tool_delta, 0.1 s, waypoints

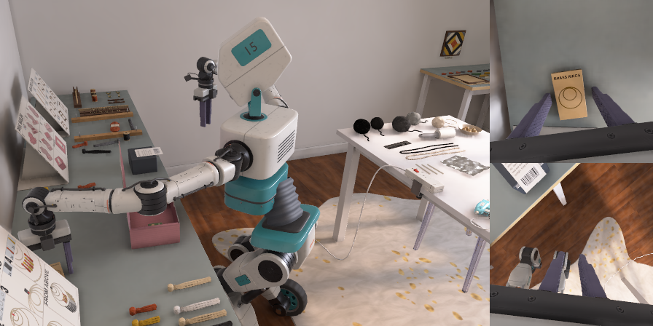R -146 705 1754, 0 100 -1, 43 1 90, 30. L -536 893 963, 0 100 0, 85 0 53, 84. Base. Camera 907, 2 46 89, 100 -4 0

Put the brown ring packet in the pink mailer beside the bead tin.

R500500500500500499500 L500500500500500499463 B500500500
